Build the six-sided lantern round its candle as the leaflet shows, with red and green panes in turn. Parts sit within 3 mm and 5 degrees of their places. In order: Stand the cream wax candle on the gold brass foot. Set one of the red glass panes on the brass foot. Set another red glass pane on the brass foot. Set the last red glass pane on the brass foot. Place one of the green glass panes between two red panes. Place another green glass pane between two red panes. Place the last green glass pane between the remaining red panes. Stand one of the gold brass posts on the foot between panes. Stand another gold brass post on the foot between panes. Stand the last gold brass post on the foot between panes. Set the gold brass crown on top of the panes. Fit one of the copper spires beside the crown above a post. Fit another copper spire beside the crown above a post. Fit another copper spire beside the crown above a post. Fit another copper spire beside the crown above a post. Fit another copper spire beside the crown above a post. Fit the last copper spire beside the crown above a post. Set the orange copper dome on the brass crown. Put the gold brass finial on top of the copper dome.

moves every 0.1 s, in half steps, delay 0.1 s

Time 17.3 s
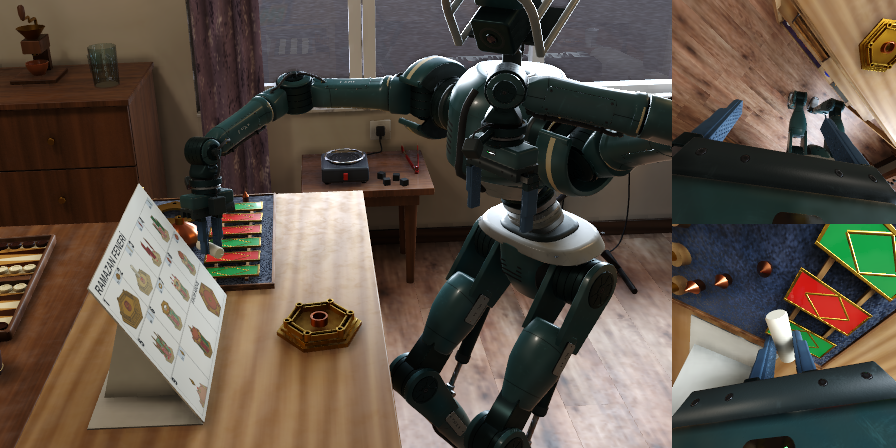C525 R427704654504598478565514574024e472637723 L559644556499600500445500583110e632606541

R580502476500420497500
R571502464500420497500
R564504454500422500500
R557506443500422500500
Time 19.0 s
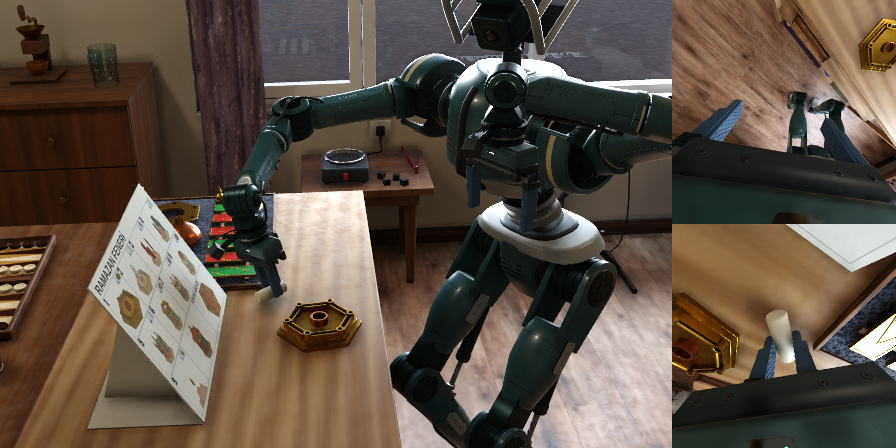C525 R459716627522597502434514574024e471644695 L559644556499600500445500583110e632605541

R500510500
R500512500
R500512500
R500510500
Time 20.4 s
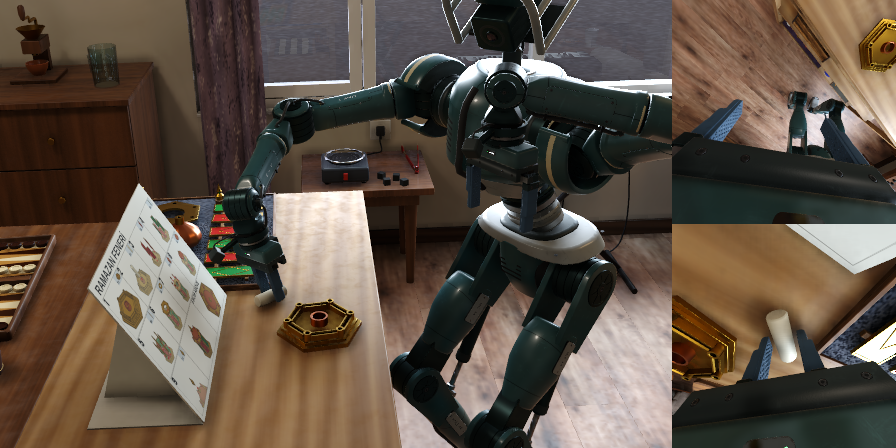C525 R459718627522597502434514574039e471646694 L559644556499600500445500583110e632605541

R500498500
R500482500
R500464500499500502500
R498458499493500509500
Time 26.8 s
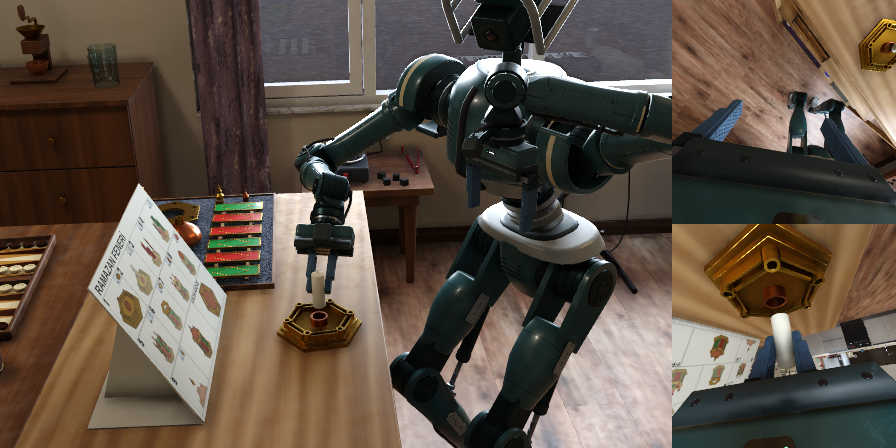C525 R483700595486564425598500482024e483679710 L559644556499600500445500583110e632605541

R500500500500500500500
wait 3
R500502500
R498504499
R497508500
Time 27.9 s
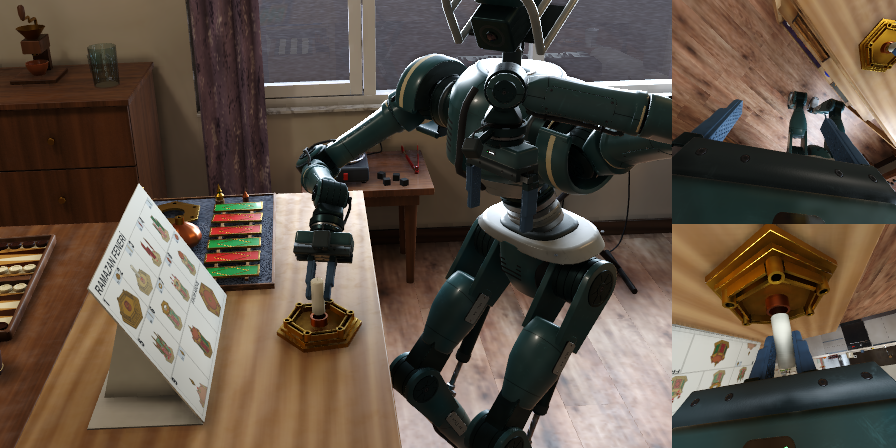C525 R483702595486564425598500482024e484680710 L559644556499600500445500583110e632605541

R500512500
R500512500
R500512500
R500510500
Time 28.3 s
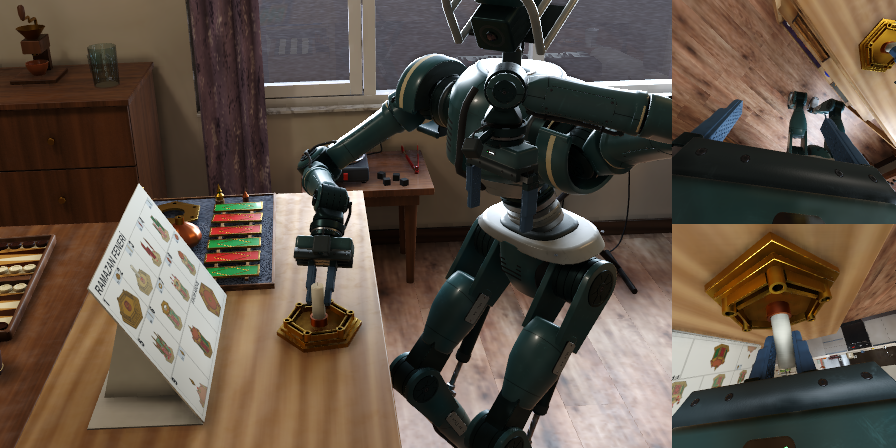C525 R483705595486564425598500482024e484681711 L559644556499600500445500583110e632605541

R500510500
R502512501
R502512501
R500508500
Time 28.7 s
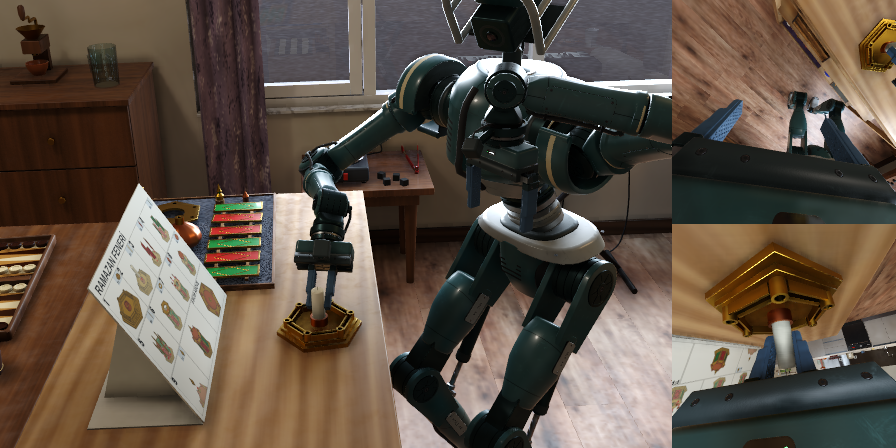C525 R483707595486564425598500482024e485682711 L559644556499600500445500583110e632605541

hold
hold
R500504500501500498513
hold
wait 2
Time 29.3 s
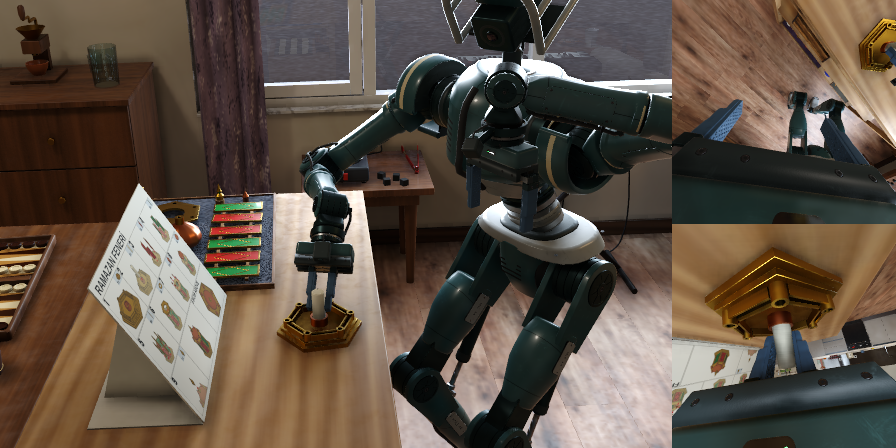C525 R483708595486564424598500482024e485682711 L559644556499600500445500583110e632605541

hold
hold
hold
hold
R500490500
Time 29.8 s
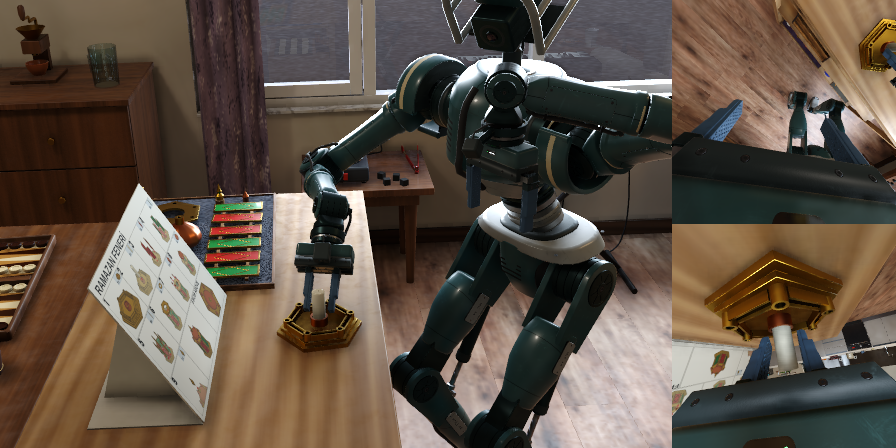C525 R483709595486564425598500482037e485682711 L559644556499600500445500583110e632605541

R500472500
R498456499
R500448500
R495446506501502498500
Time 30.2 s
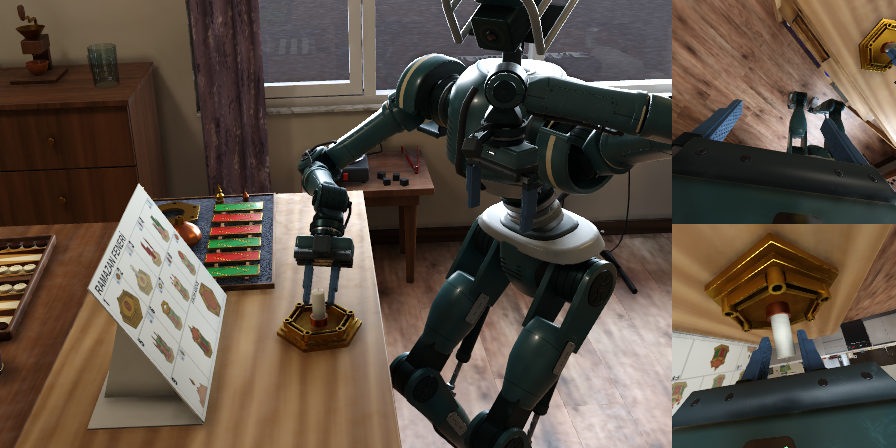C525 R483703595486564425598500482037e484680710 L559644556499600500445500583110e632605541

R489444517505506494500e479466501
R475448539509514485519
R454454568518522474500
R438466589524532466500
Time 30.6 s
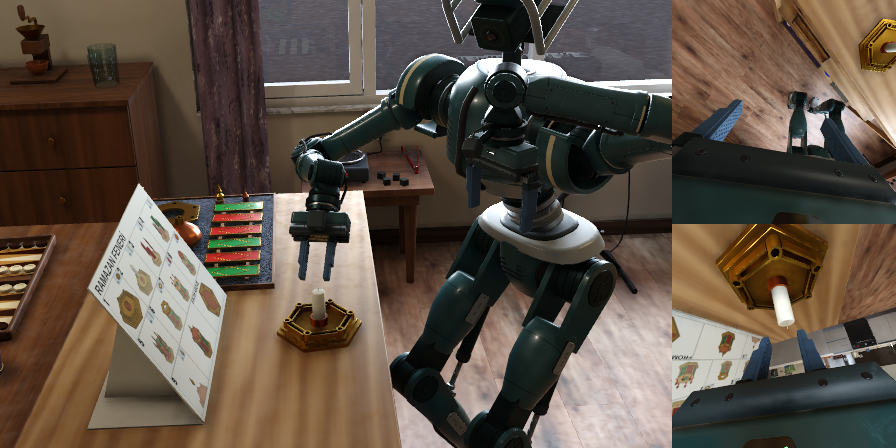C525 R480691599486568428597495477038e480674711 L559644556499600500445500583110e632605541

R431478598528538461500
R429492602531544461500
R430498603532548462500
R433508602534552466500
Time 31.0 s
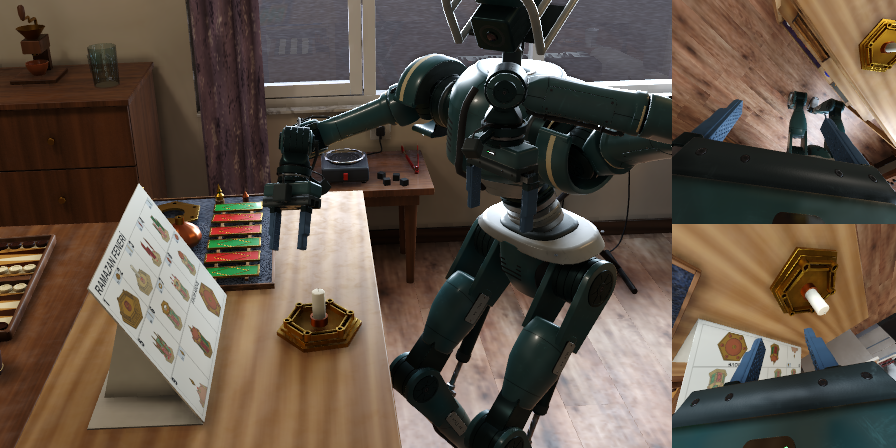C525 R467686620490583445583477449056e477665721 L559644556499600500445500583110e632605541

R431516601536554470500
R431526601535554474500
R432532604534554479500
R433542602534554483500
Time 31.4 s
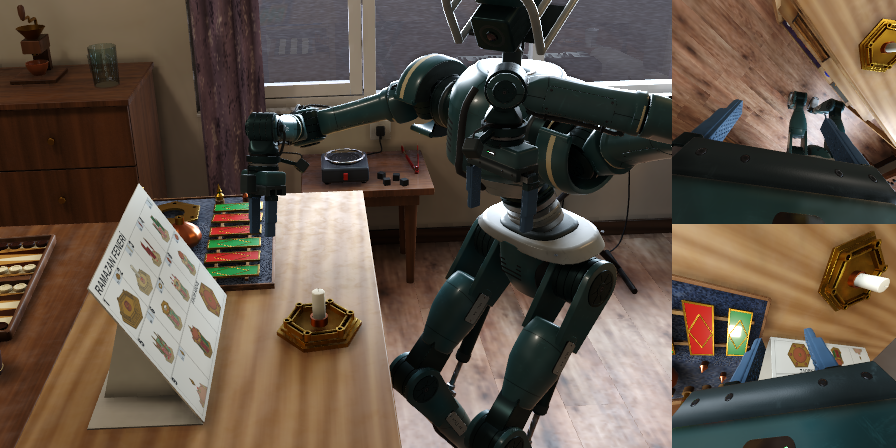C525 R452689642495595470550477417056e477660726 L559644556499600500445500583110e632605541

R435550599531550486500
R442556587527542491500
R454556568522532494500
R471552543514520498500
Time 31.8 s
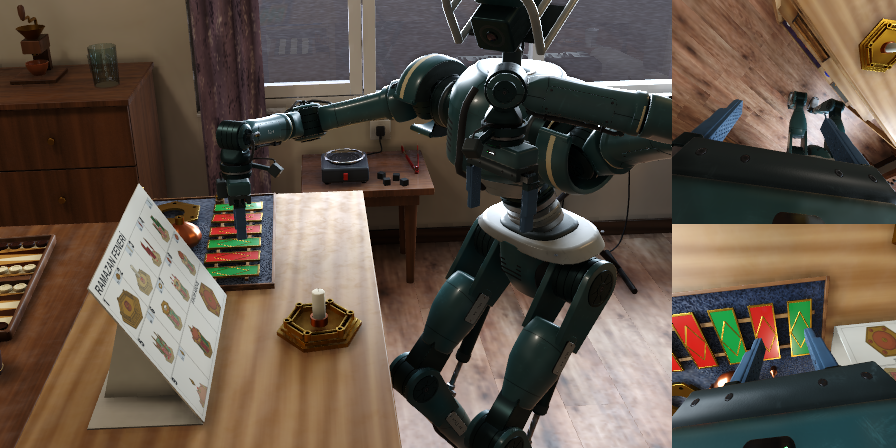C525 R438701665500600495512495401056e478659730 L559644556499600500445500583110e632605541

R488546519507508501500
R498532506
hold
hold
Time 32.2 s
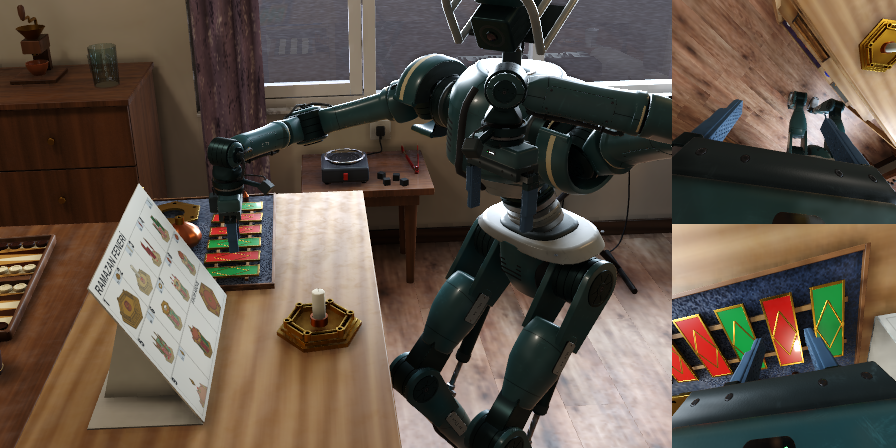C525 R435709669500600500506500400056e478660730 L559644556499600500445500583110e632605541

hold
hold
hold
R498518499
R498534499
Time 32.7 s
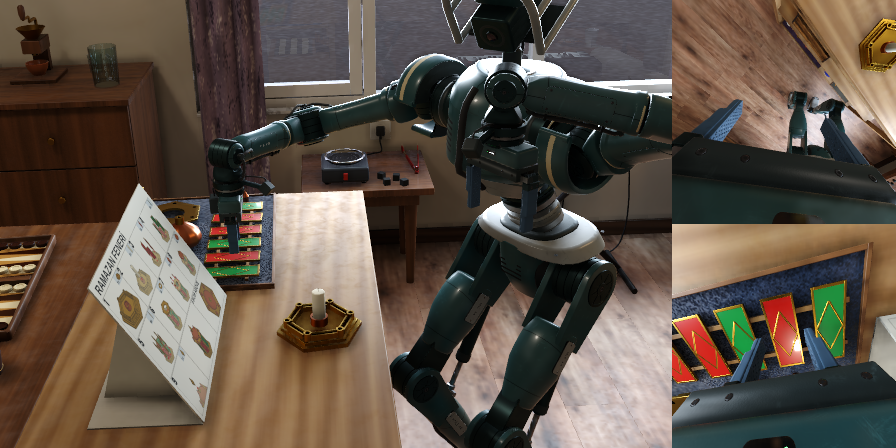C525 R435709669500600500506500400056e478660730 L559644556499600500445500583110e632605541

R500540500
R500534500
R500520500
R500506500
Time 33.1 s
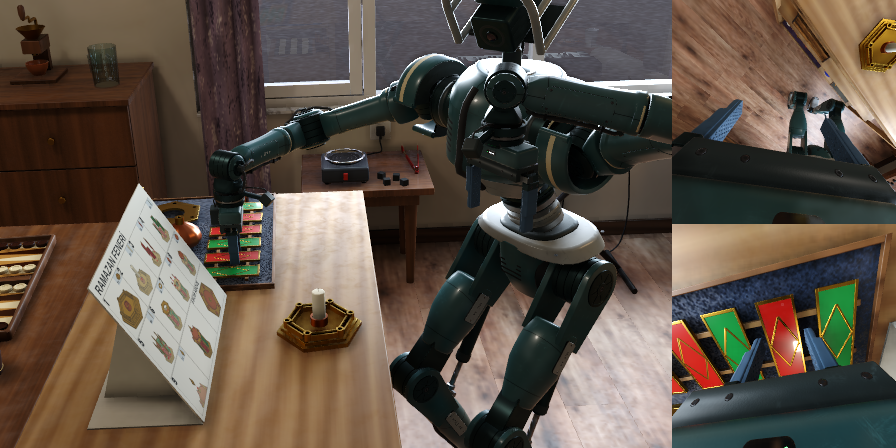C525 R435716669500600500506500400056e479663730 L559644556499600500445500583110e632605541

hold
R500500500500502500460
R500500500500502500460
R500500500500500500460
R500500500500500500460
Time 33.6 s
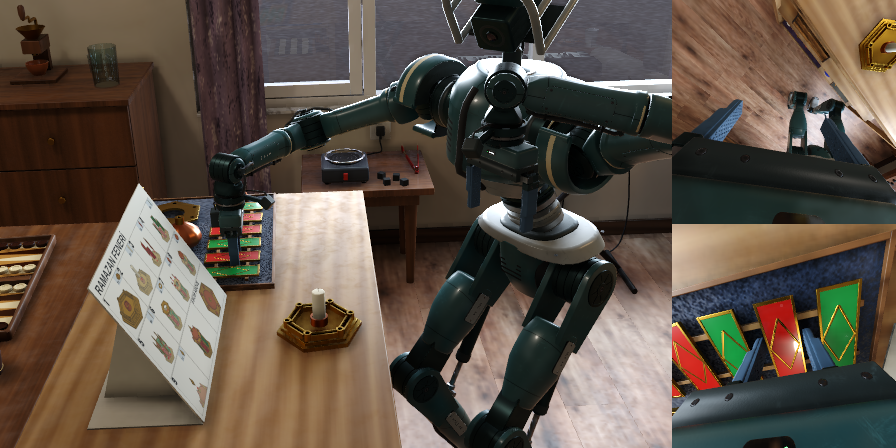C525 R435717669500600500505500400047e479663730 L559644556499600500445500583110e632605541

R500500500500500500490
R500500500500500500490
R500500500500500500490
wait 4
R500482500 L484500518500488500460e480494497
R501462498498500499500 L463500537500474500460e458478498
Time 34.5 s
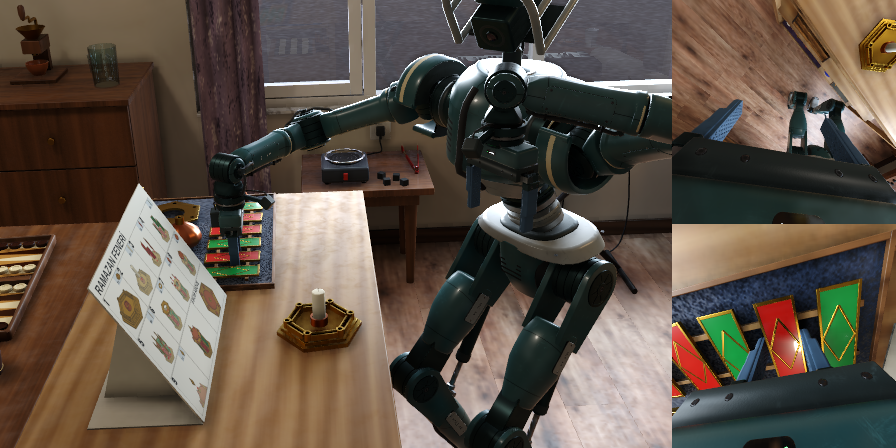C525 R435717669500600500505500400045e479663730 L559644556499600500445500583110e632605541

R509450492491506495500 L439502562500452500460e434448510
R522450484483516489500 L423500579500432500460e416428523
R538454474472524481500 L419500584500418500460e409424536
R548460464465530473500 L422500581500412500460e410430547
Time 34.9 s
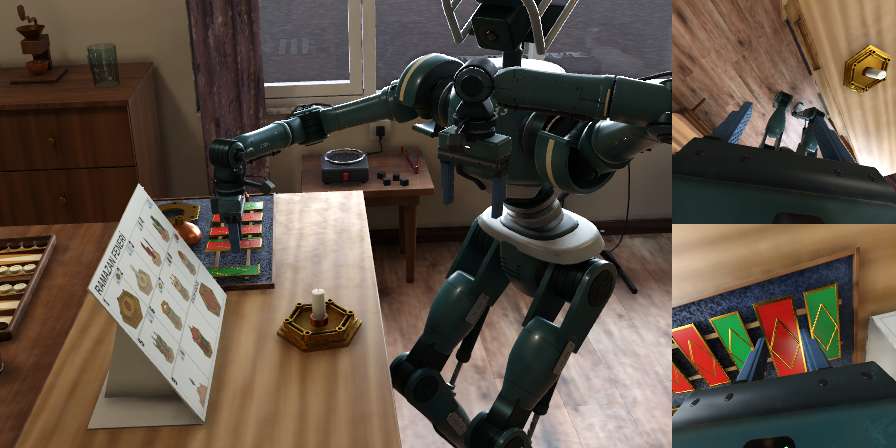C525 R438708667503600493500493400045e479661732 L547644568500600500420500560080e619595544

R554464461463532469500 L425500576500410500460e415438553
R552466462464532465500 L428500573500410503468e422444558
R552468462465532463500 L432500568500408503500e428448563
R551470464467532461500 L433500567500408503500e429464559
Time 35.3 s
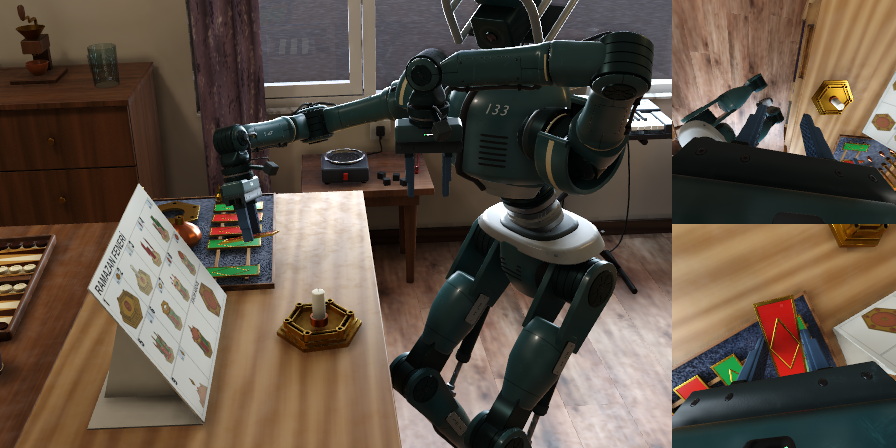C525 R448700659519592465473471408045e482662737 L531645585500600499400500499044e600582555

R551470464466528459500 L436500566499410502500e429478556
R548470464468526457500 L436500566500410500500e432480564
R549470467470524454500 L434500565502408501500e435476576
R549468467471522452500 L433498567500410503500
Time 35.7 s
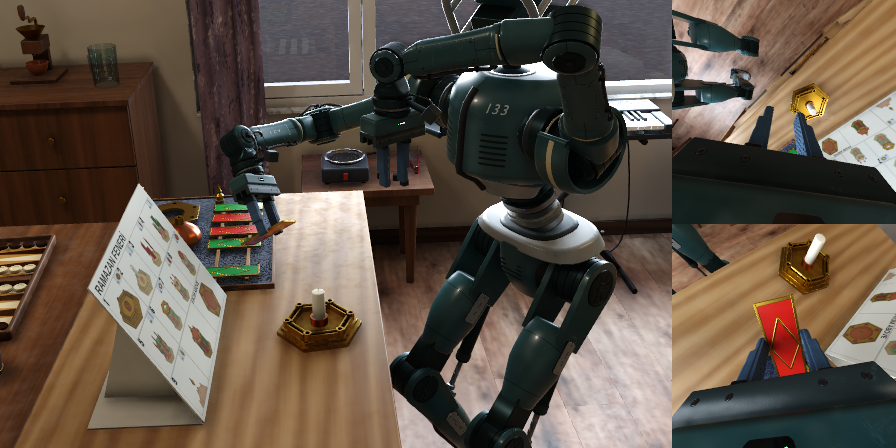C525 R459693651533571439444462426045e487665743 L518645600500600500423500437030e584575569

R549466467471520452500 L432498568499410502500
R549466467472518451500 L429500572499410502500e434506578
R551464467474514449500 L425504576499410502500e431518576
R553462465474510449500 L424506578500412500500e426532569
